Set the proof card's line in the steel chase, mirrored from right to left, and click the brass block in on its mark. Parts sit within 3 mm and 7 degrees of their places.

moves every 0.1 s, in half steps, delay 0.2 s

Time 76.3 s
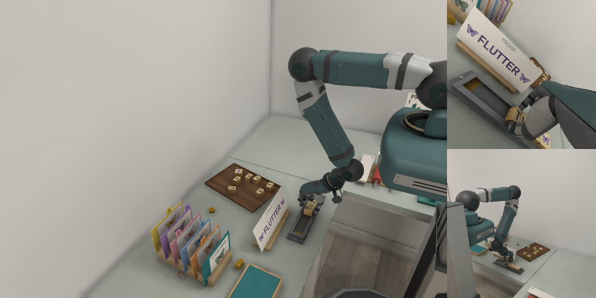C532 R565701458502600501418501557016t516525624i515568626m506545563e554572471

R500478500t499496500i500505500m500498507
R504452496503496500500m500499507
R505426493508492503500m500500506
R486406502523484517500
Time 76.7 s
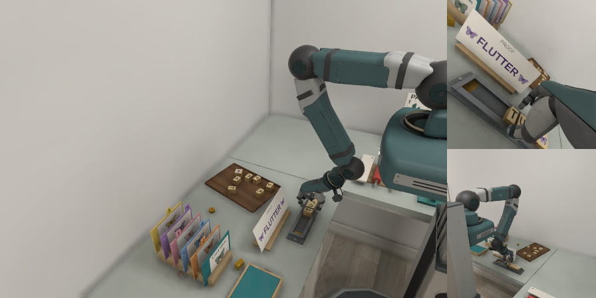C532 R566699458502600501418501557025t516519624i515575626m506544567e554570471

R458402513538478530500m500500503
R432416529546478539500
R411438542547482541500
R400454550538484530500
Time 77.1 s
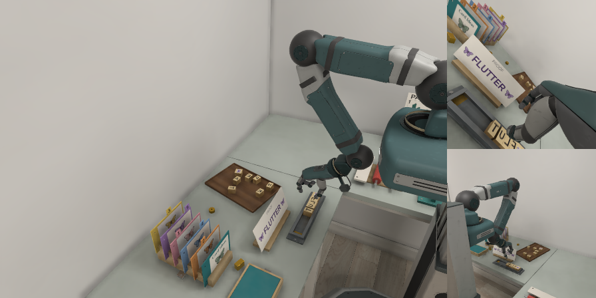C532 R560678460486597520413478545025t516519624i515575626m506543574e553559467

R392464554528488516500
R387476557517490504500
R385486558509490492500
R384496559501492480500
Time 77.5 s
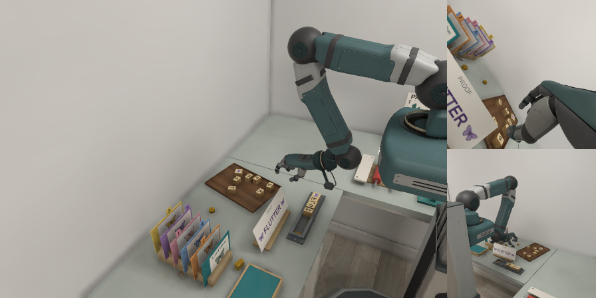C532 R538669472467585540415455527025t516519624i515575626m506543574e553552464

R382506561492492470500
R384524559484494458500
R391542555478494452500
R413562544480494456500
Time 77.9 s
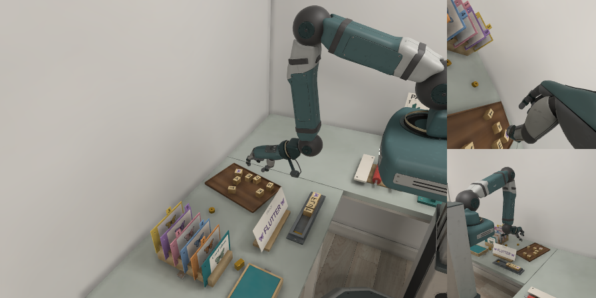C532 R513670485479590537407470522025t516519624i515575626m506543574e555541461

R436576531485496468500
R461574516491498484500
R481560506497498494500
R496540501
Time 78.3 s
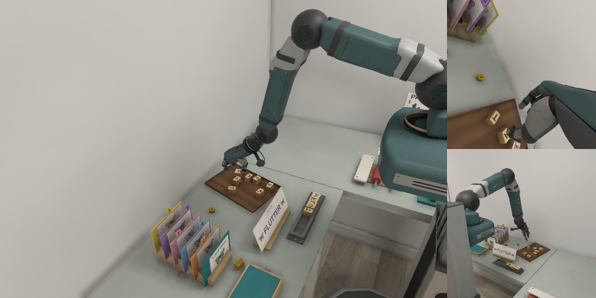C532 R497683493504597525402499521025t516519624i515575626m506543574e552551462

R500522500
hold
hold
R501500499
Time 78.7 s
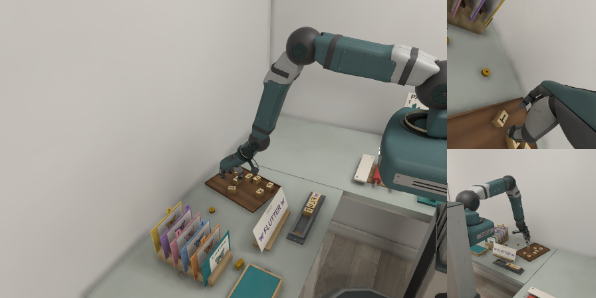C532 R496691494505597525402500520025t516519624i515575626m506543574e550557462

hold
hold
hold
R500514500i500499500
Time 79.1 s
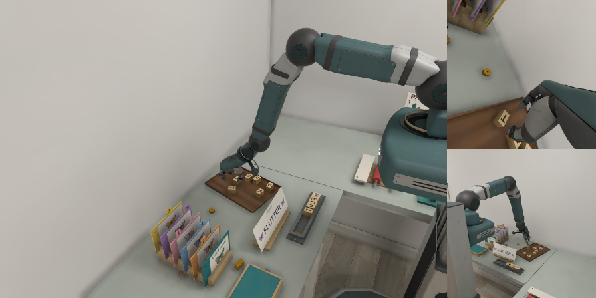C532 R496691494505597525402500520025t516519624i515575626m506543574e550557462

R500528500
R500538500
R500540500
R500534500
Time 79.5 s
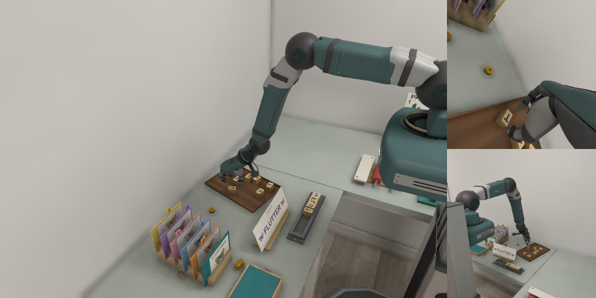C532 R496696494505597525402500520025t516519624i515574626m506543574e550562463

R499526499
R499518499
R500510500
R500504500
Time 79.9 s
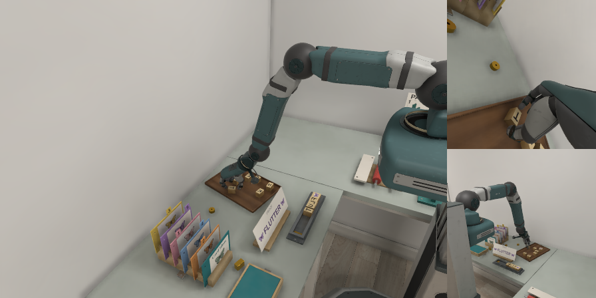C532 R496702494505597525402500520024t516519624i515574626m506543574e549568463

hold
R500500500
hold
Rt500505500i500495500
Rt500510500
Ri500495500
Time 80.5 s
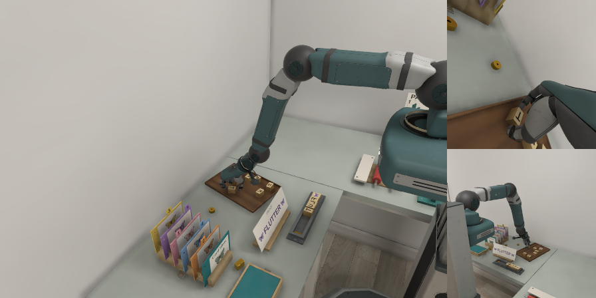C532 R496702494505597525402500520024t516519624i515574626m506543574e549568463

Rt500503500i500494500
Rt500499500i500498500
Rt500503499i500495499m500500499
Rt501508498i501493498m500500497
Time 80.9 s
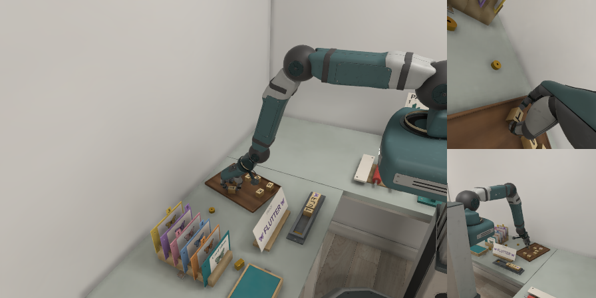C532 R496702494505597525402500520015t515526624i515569626m507543574e549568463

Rt501511497i501491497
R500498500501498499500m500500497
R500484500502496496500t500510498i501490498m500500497
R500470497503492492500m500500497
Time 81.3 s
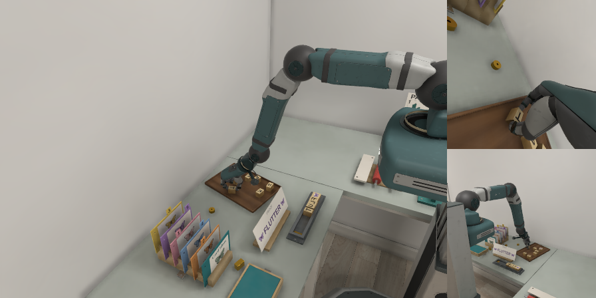C532 R496702494505597525402500520013t516527624i515568625m507543572e549568463

R503462489508476479500m500500497
R507460483513456467500
R508468479515440454500m500500497
R510478475514428450500
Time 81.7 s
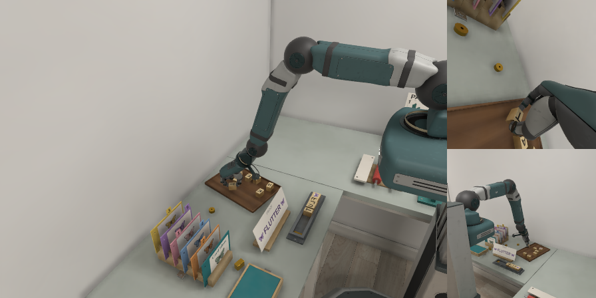C532 R496696492511595530401510507013t515527624i515567625m507543568e549563462

R514488474513420448500m500500497
R515492475508416449500
R517496474502416452500
R517498477498416456500m500501499
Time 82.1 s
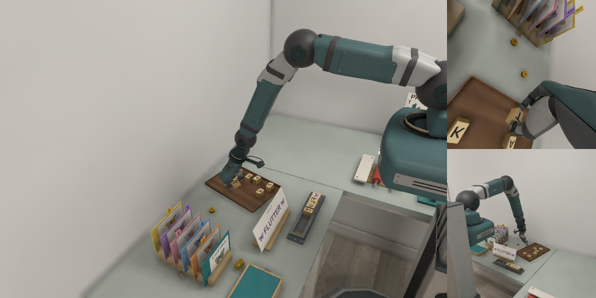C532 R500692488522584549420545460013t515527624i515567625m507543564e548557458

R518500478494414457500
R519500480488414460500
R524502481481414461500
R522504483475414463500
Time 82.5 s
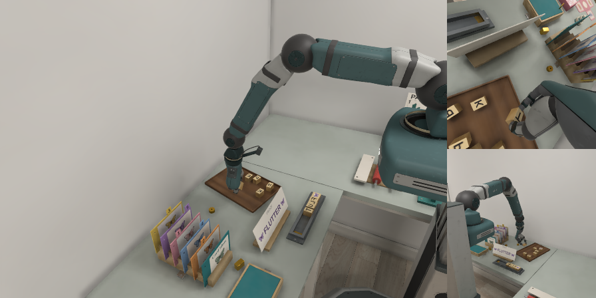C532 R503691483511580559484560422013t515527624i515567625m507544563e546560454

R521508484469414466500
R519512485465418470500
R518518487463428474500
R513524491466442480500
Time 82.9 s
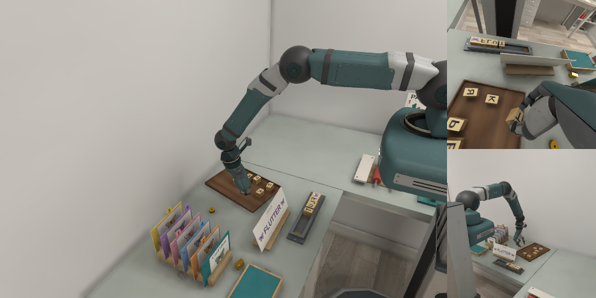C532 R507693479499590544548539422013t515527624i515567625m507544563e545569454

R510530493474460486500
R506532495485476492500
R502526496492490497500
R501518499
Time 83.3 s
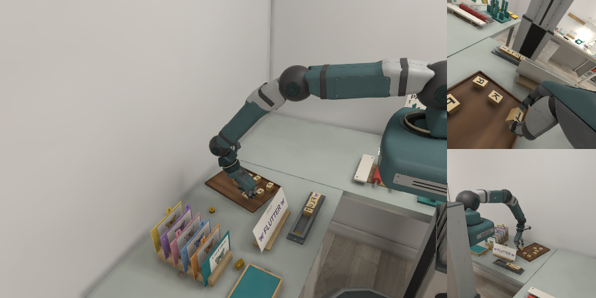C532 R510699477498597525574518436013t515527624i515567625m507544563e545582454

R505510506
R509506513501504501500
R508504512
R504502504
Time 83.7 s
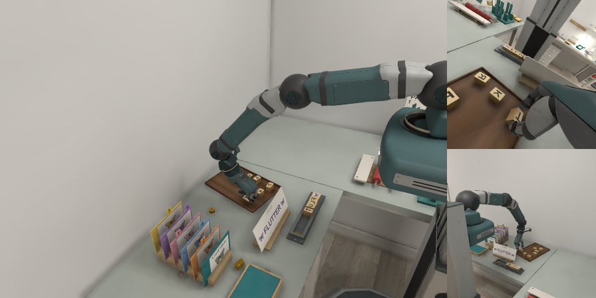C532 R511702478498597524575517436013t515527624i515567625m507544563e546585455

hold
hold
R500500500t501508498i501493498
R500498500t500503500i500498500
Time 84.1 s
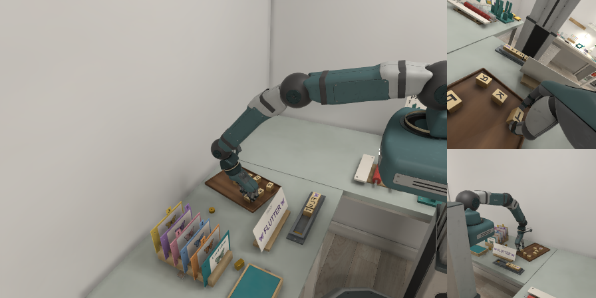C532 R511702479498597524574517435013t515527624i515567625m507544563e546585455

R500496500t500499500i500501500
R500496500t500497500i500503500
R500494500t500495500i500505500
R500492500t500493500i500506500m500499505
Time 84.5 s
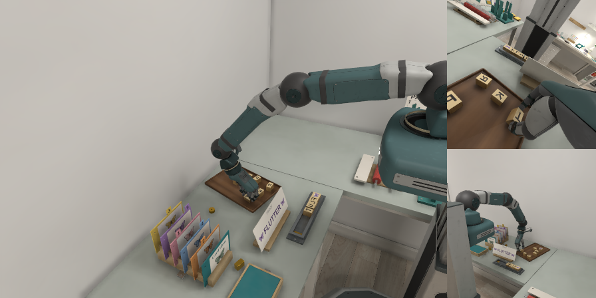C532 R511701479498597524574517435016t515525624i515569626m507544563e546584455

R500488500i500504500m500499507
R500482500503504500500t500497500m500499507
R500468500514520504500m500500506
R499458499526540508500
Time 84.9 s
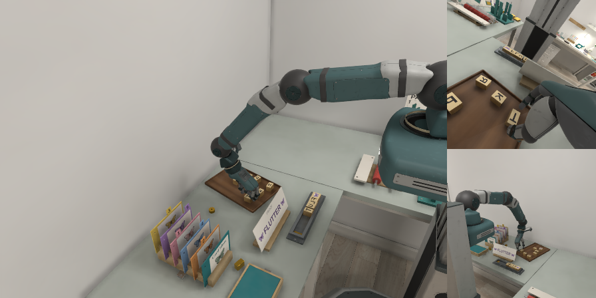C532 R511699479499597525574518435025t515519624i515575626m507543570e546581456

R499464496536564513500
R499476496542580516500
R497486497539588522500m499500501
R497492500533592524500
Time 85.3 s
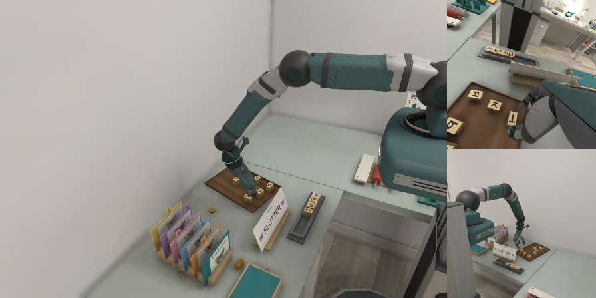C532 R511692479504590544546538419025t515519624i515575626m507543573e545569455

R497496503528594526500
R497498506523594528500
R497498506517594531500
R498496507511596533500
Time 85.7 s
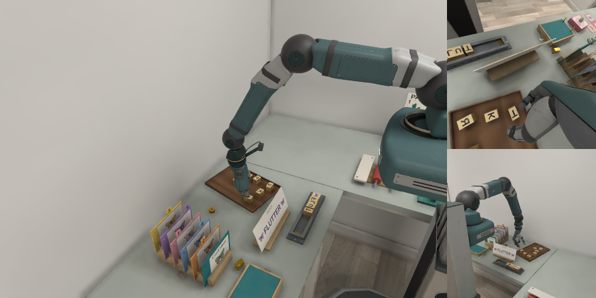C532 R511690479526580554472560425025t515519624i515575626m506543574e546557454

R500496508507596534500
R500496508501594537500
R501496507498592540500
R502498509494590541500
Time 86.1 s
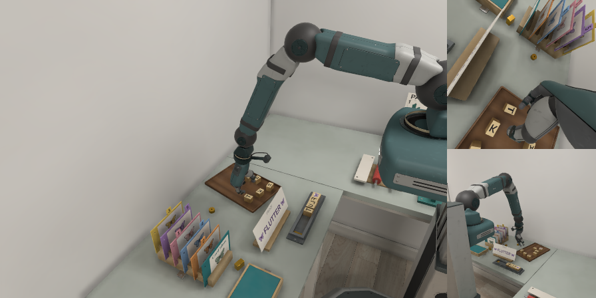C532 R511689480538586535419549468025t515519624i515575626m506543574e549551457

R505498509488590543500
R507498510485588546500
R508500509482580546500
R508502506482572543500
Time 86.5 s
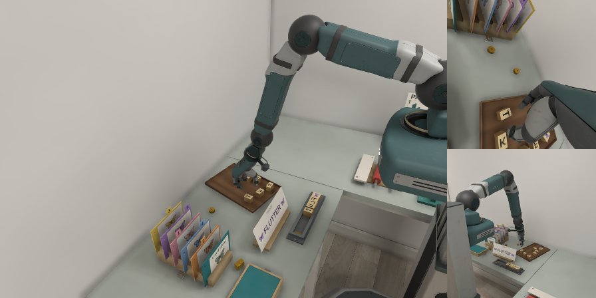C532 R511689481523597507406520526025t515519624i515575626m506543574e551548460

R508504506483558537500
R507506505487542528500
R506506503492524518500
R504506502495512510500
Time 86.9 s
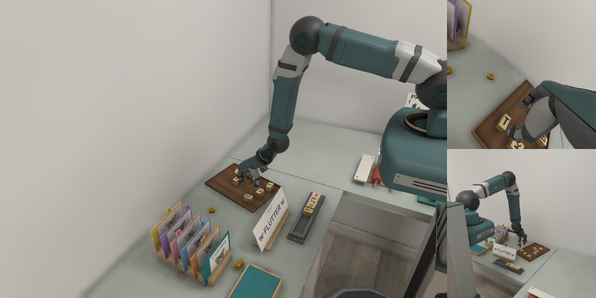C532 R512690481495599491422502563025t515519624i515575626m506543574e552551463

hold
hold
hold
hold
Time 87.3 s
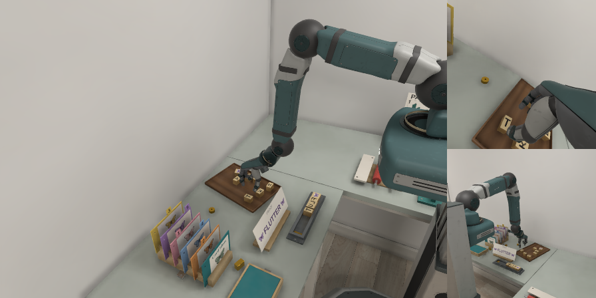C532 R512691481491599489426500567025t515519624i515575626m506543574e552552464

hold
R497512497506492497500i500499500
R496524493509484495500
R498536491509484495500
R499540493506488495500
R499536496503492497500
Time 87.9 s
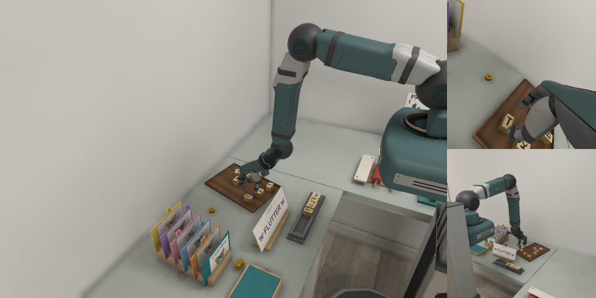C532 R512694481494600492421500562025t515519624i515575626m506543574e552554463

R499528499
R500520500
R500512500
R501504501500500500500
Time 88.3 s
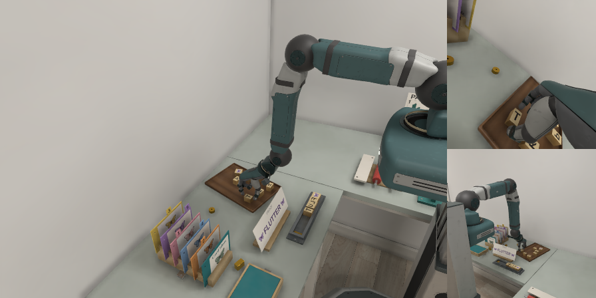C532 R512702480496600495419500558025t515519624i515574626m506543574e550562463

R500500500
hold
R500500500
Rt500506500i500494500
Rt500510500
Rt500505500i500494500
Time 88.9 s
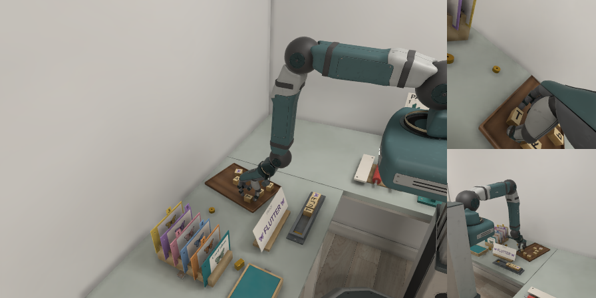C532 R512702480496600495419500558025t515519624i515574626m506543574e550563463

Rt500504500i500494500
Rt500500499i500497500
Rt500505499i500495499m500500499
Rt501509498i501492497m501500497
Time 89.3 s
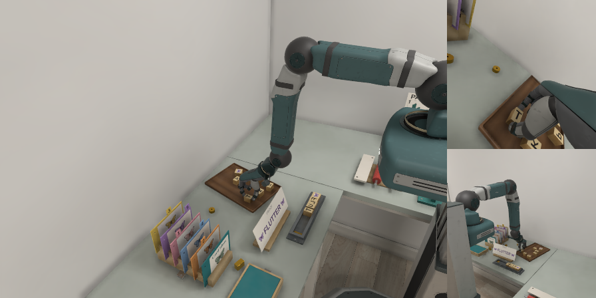C532 R512702480496600495419500558015t515526625i515568626m506543574e550563463

Rt501511498i501490497
R500498500t501511498m500500497
R500484500m500500497
R501464499501500501500i501490498m500500497
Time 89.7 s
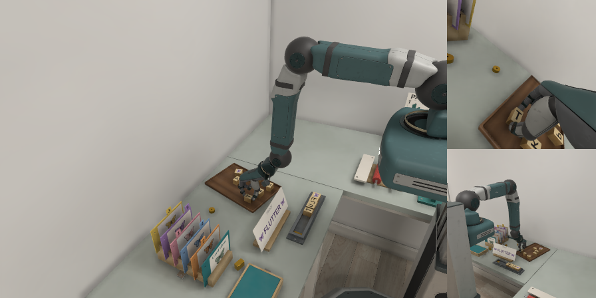C532 R512702480496600495419500558013t515526624i515567625m507543572e550563463

R509440495505500509500m500500497
R516420491512500519500
R536412481524498538500m500500497
R555410469534498556500
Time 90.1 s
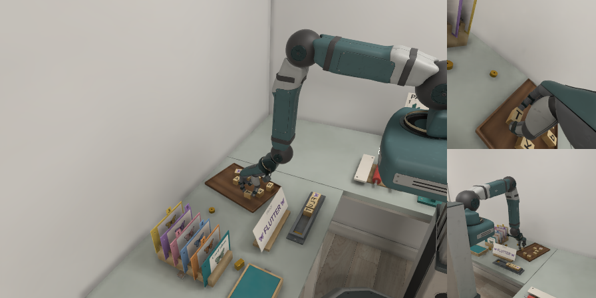C532 R513693480491600497419494558013t515527624i515567625m507543568e551553462

R579422456535498554500m500500497
R598442444530498543500
R611468438520498522500
R614488435510498505500m500501499
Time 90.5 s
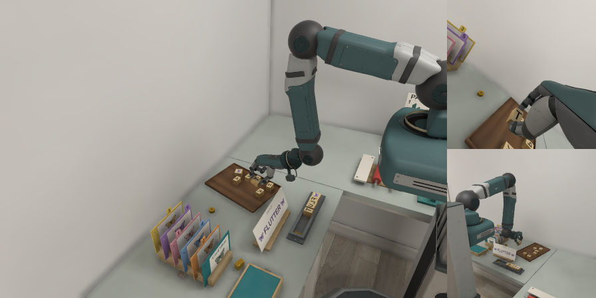C532 R522676475462591516425459553013t515527624i515567625m507543565e551554463

R614506435498498483500
R609524439489498467500
R593548448485498462500
R573570461485498465500
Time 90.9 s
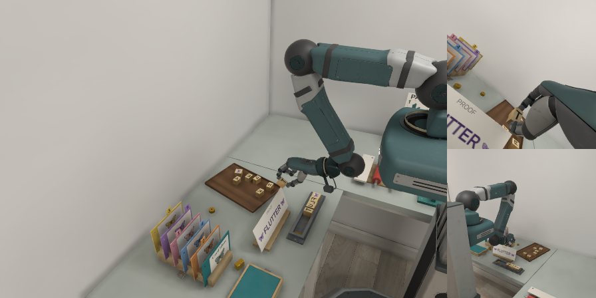C532 R548673460460589521425455548013t515527624i515567625m507544563e550566464

R547576474489500475500
R523566487
R509546495
R501526499500500500500
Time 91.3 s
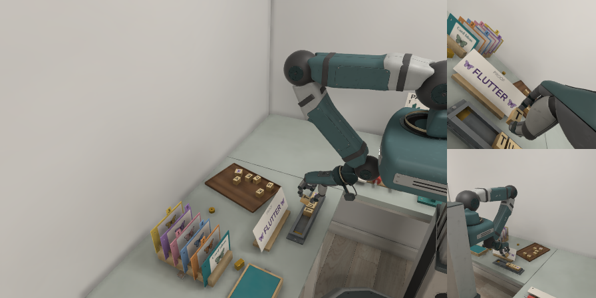C532 R562687453479597512417475550014t515527624i515567625m507544563e550577464

R500512500
hold
hold
hold
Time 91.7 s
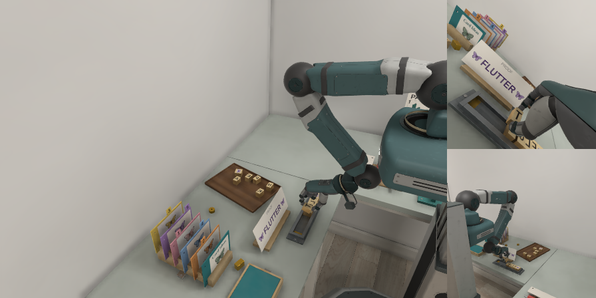C532 R563692452479597512417476550014t515527624i515567625m507544563e550581464

hold
R500516500
R500530500
R500528500
R501518499
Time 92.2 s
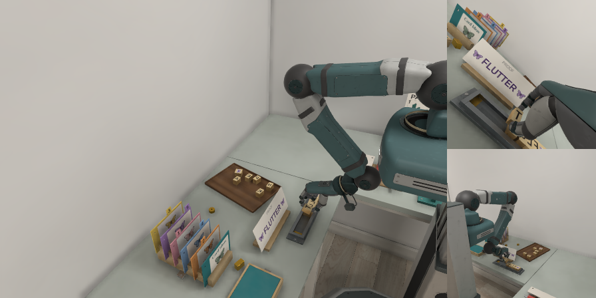C532 R563695452479597512417476550013t515527624i515567625m507544563e551584464

R503512500
R503508500500500497500
R501504499497500494500
R501502499495500491500
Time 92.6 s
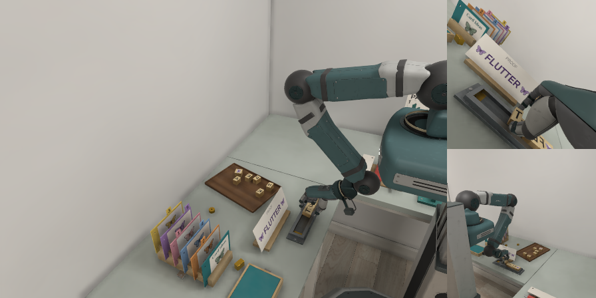C532 R563698452479597512417476550013t515527624i515567626m507544563e551586464

R500502500492500488500t500510497m500501500
R499504501491500484500
R496506501490500482500
R494508503490500482500
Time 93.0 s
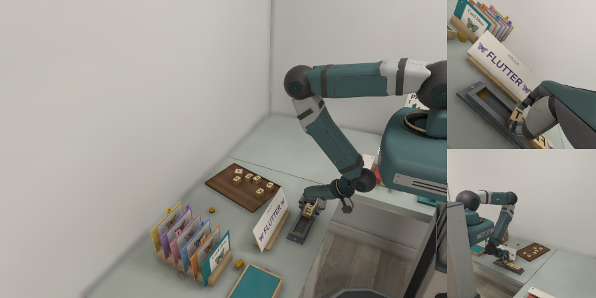C532 R563699452487599507415485551013t515528624i515568626m507545563e550581464

R494508503491500484500t500508498i502488497
R496508504494500487500
R500506508498500491500
R504502510
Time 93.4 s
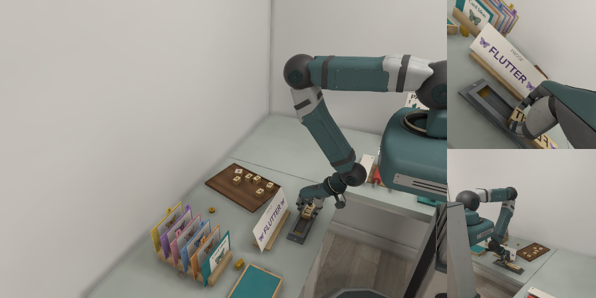C532 R562701452497600501414497552013t515528624i515568626m507545563e550575464

R504500507
R503500503501500499500
R501500501
hold
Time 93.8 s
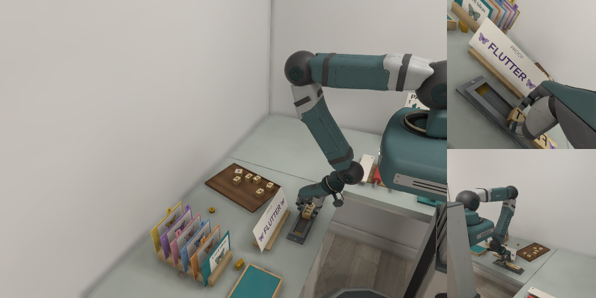C532 R563701454500600501414500552014t515527624i515567625m507545563e551573466

Rt500507498i501492498
Rt500502500i500497500
R501498501t500499500i500501500
Rt500497500i500503500
R500496500t500495500i500505500
R500490500t500493500i500506500m500499505
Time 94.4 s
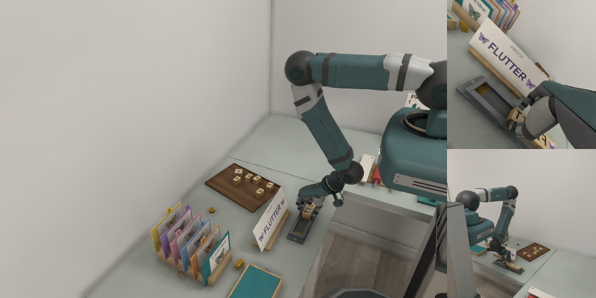C532 R563701454501600501414500552016t515526624i515569626m507545563e551573466

R500478500t500495500i500504500m500500506
R506448500m500500506
R508418503503504506500m500500505
R500404521517508528500m500499505
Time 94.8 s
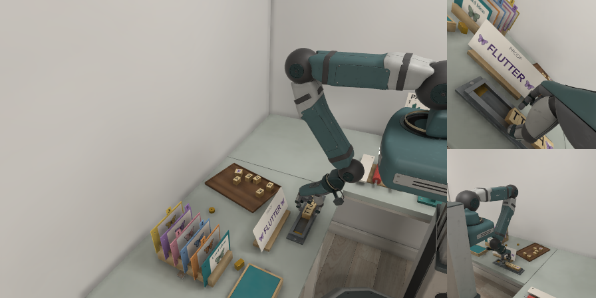C532 R563698454501600501414500552025t515520624i515575626m507545568e551567466

R485408546533512548500
R455434573542512559500
R429466591544510557500
R414488599532508541500
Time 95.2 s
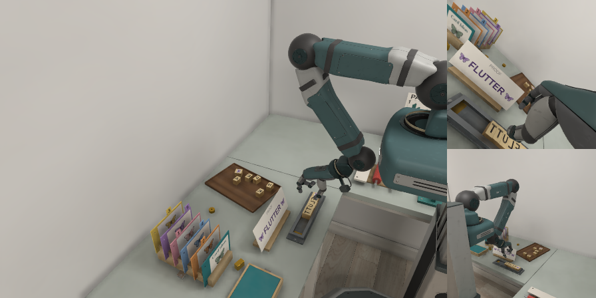C532 R561678461478596517421472555025t515519624i515575626m507544573e555566471

R408496602515508519500
R402502607493506493500
R404506608476506470500
R417506593463504456500
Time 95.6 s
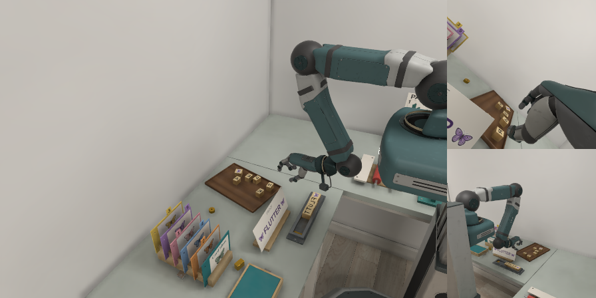C532 R541676482459584535433447552025t515519624i515575626m507544574e558562474

R432510577456504448500
R440516571453504445500
R438530572452504444500
R438544572453502448500
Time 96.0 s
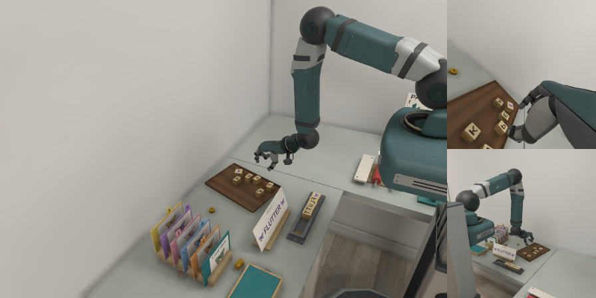C532 R525679501490599511424485563025t515519624i515575626m507544574e563543473

R456552553469502466500
R476550530
R491538511497500497500
R500522503
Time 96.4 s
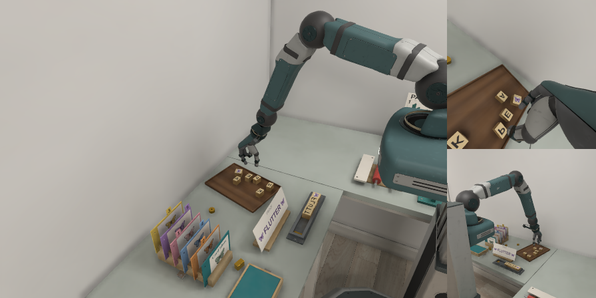C532 R515688512520597484427525563025t515519624i515575626m507544574e561555476

R501510501
hold
R500500500
hold
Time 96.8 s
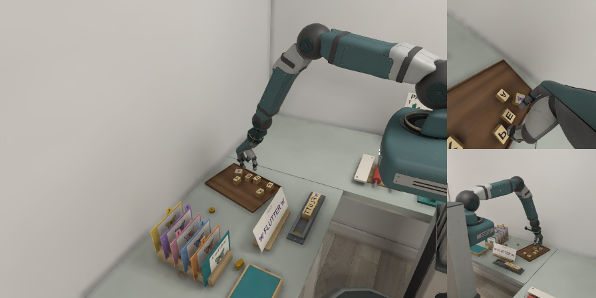C532 R514692513520597484427526563025t515519624i515575626m507544574e561558477

hold
R492512491t500504501i500494500
R485524486499500501500
R487532485t500505500i500494500
R492534491t500502499i500498499
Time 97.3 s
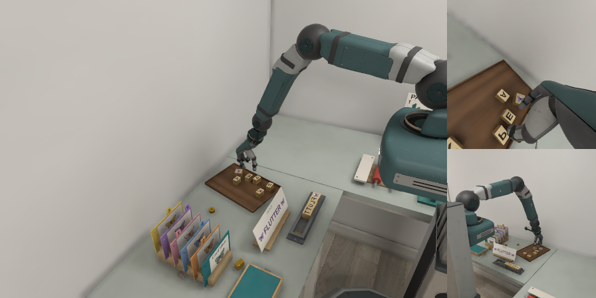C532 R514693513520597484427526563024t515520624i515574626m507544574e560558476

R496530496t500506499i500494499m500500499
R499526499t500503500i500498500m500500501
R500520497t500502500i500497500m499500500
R500514500t500499500i500501500m500500501
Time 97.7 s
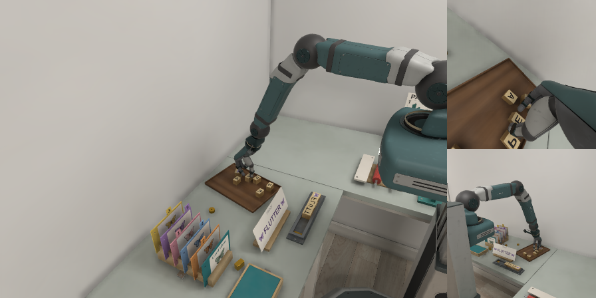C532 R512700511520597483427526563014t515526624i515566625m507544573e558566476

R501510501t500499500
R503508503t500500501
R501504504t500501500
R504500507t500501500
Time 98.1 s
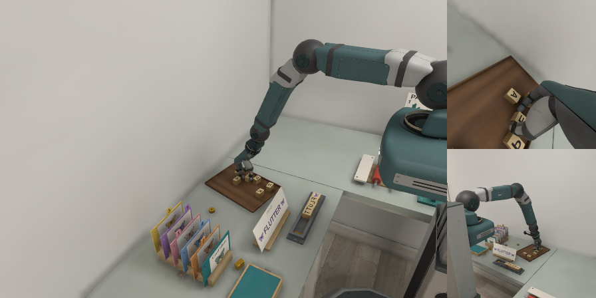C532 R512703511520597483427526563014t515526624i516566625m507544574e558569476

R507500507
R507500507
R505500506
R503500506500498500500
